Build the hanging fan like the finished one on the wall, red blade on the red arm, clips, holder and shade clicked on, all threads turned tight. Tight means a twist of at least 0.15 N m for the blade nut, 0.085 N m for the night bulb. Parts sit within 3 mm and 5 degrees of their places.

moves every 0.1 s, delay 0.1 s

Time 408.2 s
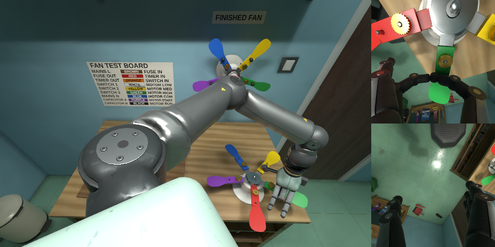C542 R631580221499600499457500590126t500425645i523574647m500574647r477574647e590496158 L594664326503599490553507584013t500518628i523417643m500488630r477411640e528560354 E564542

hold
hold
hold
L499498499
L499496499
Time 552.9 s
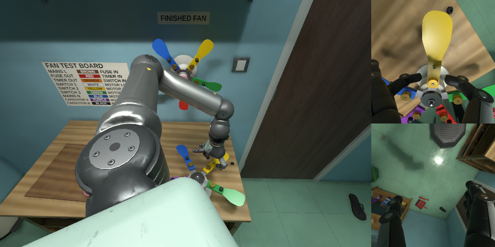C542 R631579221499600499457500590126t500425645i523574647m500574647r477574647e591496159 L529662363499600502566503425042t500531629i523397629m500471631r477399630e468552373 E564542

L500499498500500500500
hold
L499499499
hold
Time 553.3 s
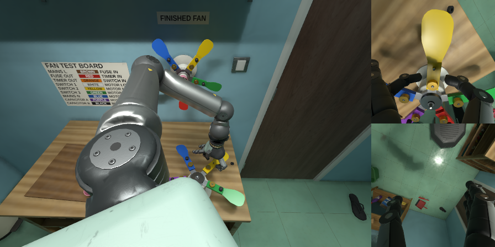C542 R631579221499600499457500590126t500425645i523574647m500574647r477574647e590496159 L529663363499600502566503425042t500531629i523397629m500471631r477399630e468553373 E564542

hold
hold
L499503500
L499507500
L499510500
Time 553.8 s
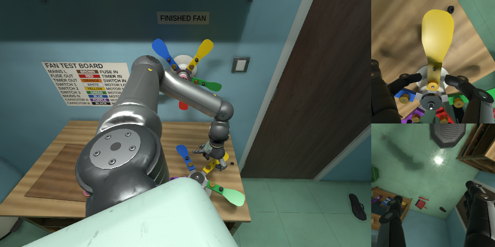C542 R631579221499600499457500590126t500425645i523574647m500574647r477574647e590496159 L529664363499600502566503425042t500531629i523397629m500471631r477399630e468553373 E564542

L500510500
L500509499
L499509498
L499505499
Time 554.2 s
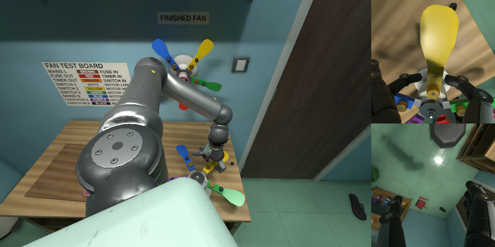C542 R631579221499600499457500590126t500425645i523574647m500574647r477574647e590496159 L529669363498600502566503425042t500531629i523397629m500471631r477399630e470554373 E564542

hold
L500499499500500500500
hold
Lt500497500m500502500
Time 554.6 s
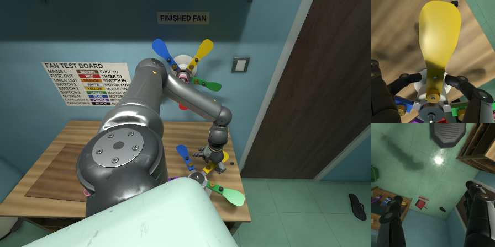C542 R631579221499600499457500590126t500425645i523574647m500574647r477574647e590496159 L529670363498600502566503425042t500531629i523397629m500471631r477399630e471555373 E564542

L499499499500501500500t500493500m500506500
Lt500490500m500509500
Lt500488500m500511500
Lt500501500m500501500
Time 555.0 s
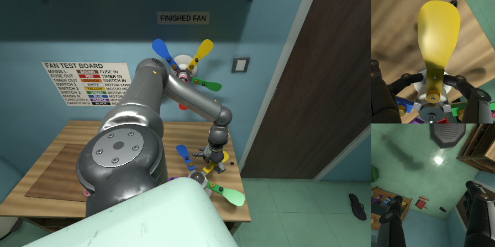C542 R631579221499600499457500590126t500425645i523574647m500574647r477574647e590496159 L529670363498600502566503425033t500526629i523397629m500476631r477399630e471555373 E564542

Lt500502498i500502502m500501498r500500499
Lt500500497i500506505m500504496r500503502
Lt500496497m500508495r500506505
Li500506505r500506505
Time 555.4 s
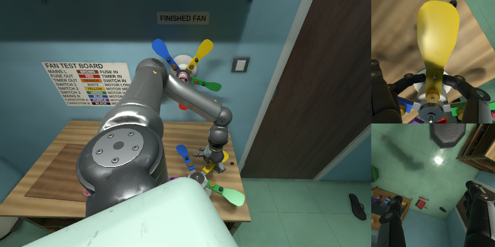C542 R631579221499600499457500590126t500425645i523574647m500574647r477574647e590496159 L529670363498600502566503425029t500526629i523399630m500480630r477401633e471555373 E564542

Lt500492498i500506505m500508498r500505504
Li500506505r500504503
Li500507505
L498499501500499500500m500508497
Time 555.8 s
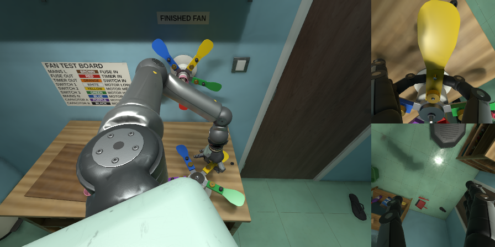C542 R631579221499600499457500590126t500425645i523574647m500574647r477574647e590496159 L529670363498600502566503425025t500524629i523406636m500482629r477408638e471555373 E564542

L496499503500496500500r500502501
L493499505500493500500i500504502
L492499506500492500500
L490499506500491500500i500505503r500503501
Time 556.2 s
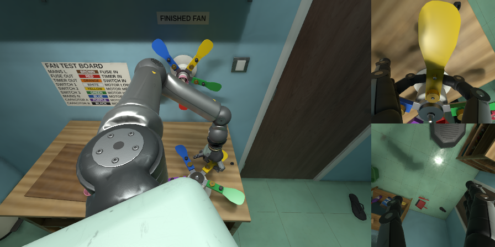C542 R631579221499600499457500590126t500425645i523574647m500574647r477574647e590496159 L528670364498600502570503428025t500524629i523411640m500482629r477412640e469555373 E564542

L488499507500489500500i500505503r500504502
L487500507500488500500t500493497r500505503
L487500506500489500500r500506503
L487499505500489500500
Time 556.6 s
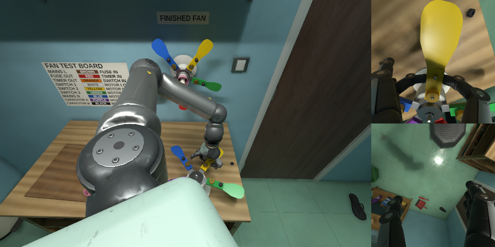C542 R631579221499600499457500590126t500425645i523574647m500574647r477574647e590496158 L524670367498600502580503439025t500524629i523417643m500482629r477415642e465555372 E564542

L487499504500489501500
L488500503500491501500r500503501
L489500502500493500500
L491499501500494500500
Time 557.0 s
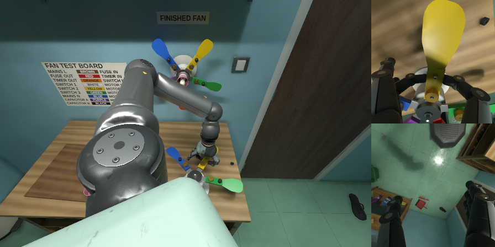C542 R631579221499600499457500590126t500425645i523574647m500574647r477574647e590496158 L521670370497600501588503452025t500525629i523418644m500482629r477420644e462555372 E564542

L493499500500496500500
hold
hold
hold
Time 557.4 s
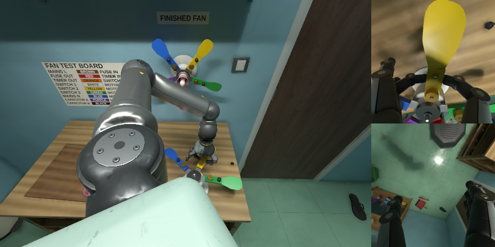C542 R631579221499600499457500590126t500425645i523574647m500574647r477574647e590496158 L519670370498600501590503457025t500525629i523418644m500482629r477422645e460555371 E564542

L499499499
hold
hold
hold
hold
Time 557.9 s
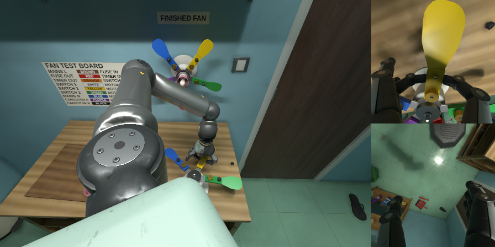C542 R631579221499600499457500590126t500425645i523574647m500574647r477574647e590496159 L519670371497600501590503457025t500524629i523418644m500482629r477422645e460555371 E564542

L499499498500499500500t500495498m500506498
L499499498500498500500t500499499m500502499
Lt500501500m500501500
Lm500499500
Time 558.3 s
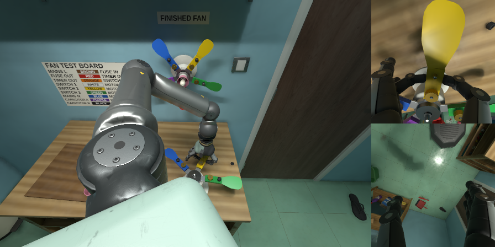C542 R631579221499600499457500590126t500425645i523574647m500574647r477574647e590496159 L519670370497600501591503458026t500524629i523418644m500481630r477422645e460555371 E564542

Lt500501500
L499497499t500501500m500499500
L499487499t500504500m500497500
L502477499500501500500t500507500i500492495m500492500r500491495
L511475499499499501500i500488493m500493500r500484491
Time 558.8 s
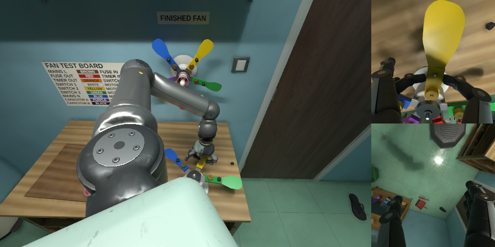C542 R631579221499600499457500590126t500425645i523574647m500574647r477574647e590496159 L518668370497600501591503459030t500527629i523418644m500479630r477422645e459555371 E564542

L522478501498496502500t500502500i500485489r500483490
L531487502496494503500i500489492r500485490
L536495502494492503500i500491493r500490492
L537499502494491503500t500499500i500493495r500493494
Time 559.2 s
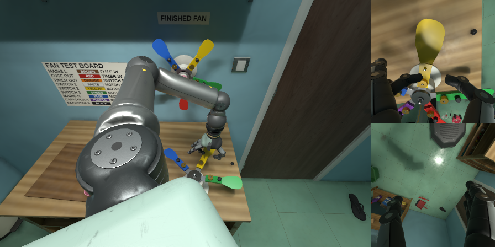C542 R631579221499600499457500590126t500425645i523574647m500574647r477574647e591496159 L527660371495600497593504463041t500531629i523405635m500473630r477405635e467553373 E564542

L537499503494491503500t500499500
L536498502494491503500i500498498r500497498e547501497
L536497502494490502500e545501495
L536498502494490502500i500498498e545504492
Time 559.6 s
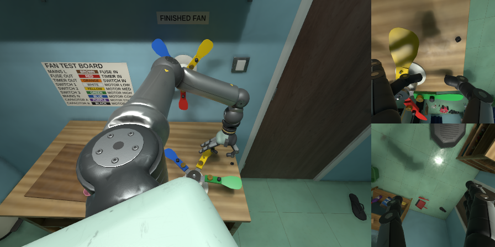C542 R631579221499600499457500590126t500425645i523574647m500574647r477574647e590496158 L543660372491599487597506476040t500530629i523399631m500472630r477398630e485553372 E564542

L536498503494491502500i500497497e546505489
L537499503494491501500
L535501503494491501500
L530509502493491501500
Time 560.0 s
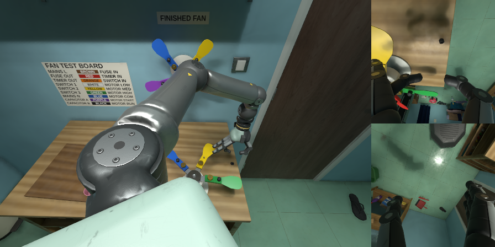C542 R631579221499600499457500590126t500425645i523574647m500574647r477574647e590496158 L559660373491597476599507489040t500530629i523400631m500472630r477397629e504555368 E564542

L523519502493490500500
L511528501494490500500
L502533500494491500500
L497535502494491500500
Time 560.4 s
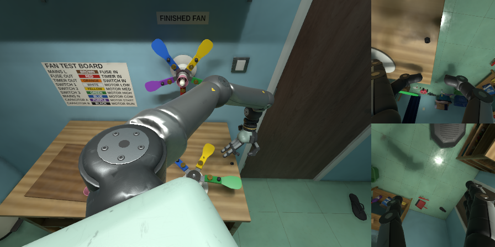C542 R631579221499600499457500590126t500425645i523574647m500574647r477574647e590496158 L569668374493593464600509503040t500530629i523399631m500472630r477397629e520564359 E564542

L495533505494490499500
L489527510494490499500
L483519514494491499500
L482511513496495499500
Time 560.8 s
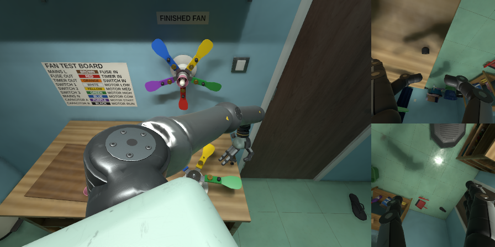C542 R631579221499600499457500590126t500425645i523574647m500574647r477574647e589496158 L567683376499589454598510517040t500530629i523400631m500472630r477397629e527581348 E564542

L485507510
L493503505
hold
L499498498
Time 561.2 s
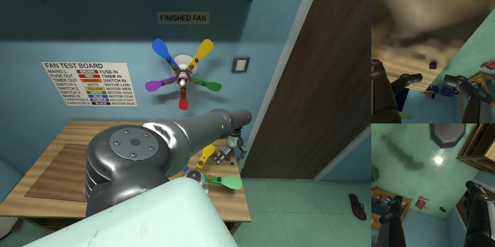C542 R631579221499600499457500590126t500425645i523574647m500574647r477574647e590496158 L562687380501587451597510521040t500530629i523399631m500472630r477397629e524586349 E564542

hold
hold
hold
hold
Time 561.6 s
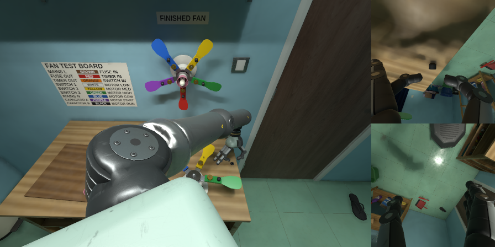C542 R631579221499600499457500590126t500425645i523574647m500574647r477574647e590496158 L562687381501587451597510521040t500530629i523399631m500472630r477397629e523586349 E564542

hold
L498498497
hold
hold
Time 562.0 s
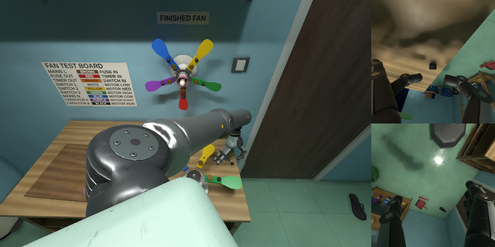C542 R631579221499600499457500590126t500425645i523574647m500574647r477574647e590496158 L562687381501587451597510521040t500530629i523399631m500472630r477397629e524586349 E564542

hold
Lt500496500i500498498m500503500
Lt500495500m500504500
Lt500499500m500501500
Lt500498499i500499499m500503499r500501501
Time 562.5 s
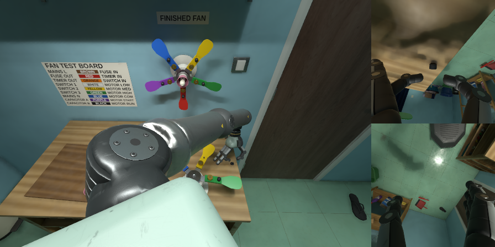C542 R631579221499600499457500590126t500425645i523574647m500574647r477574647e590496158 L562687381502587451597510521035t500527629i523400632m500475630r477397629e524586349 E564542

Lt500501500i500497497m500501501r500500499
Lt500501500i500497497m500500501
Lt500498499i500498498m500504499r500501500
Lt500499500i500497497m500501500r500498498
L498498498m500502500
